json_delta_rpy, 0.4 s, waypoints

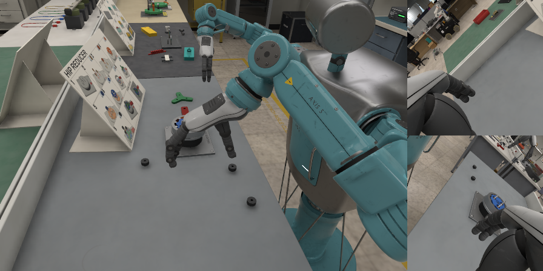R 418 -370 970, -1 0 -100, 24 97 0, 85, tips 15 -3 125, 24 97 126, 7 97 125. L 540 232 1061, 1 0 -100, -100 0 -1, 96, tips 15 12 123, 21 -106 124, 4 -106 125. Base. Camera 620 642 1409, -16 -80 -58, -99 17 3

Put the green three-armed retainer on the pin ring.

{"right": {"position": {"x": 105.3, "y": -31.7, "z": -59.9}, "rotation": {"roll": -0.4, "pitch": -0.6, "yaw": 23.5}, "thumb": {"thumb_x": 0.1, "thumb_y": 0.2, "thumb_z": 0.0}, "index": {"index_x": -0.1, "index_y": 0.1, "index_z": 0.0}, "middle": {"middle_x": -0.1, "middle_y": 0.2, "middle_z": 0.0}}, "left": {"position": {"x": -0.1, "y": -0.1, "z": 0.0}}, "base": {"forward": 0.2, "left": 0.1, "turn_left": 0.0}}
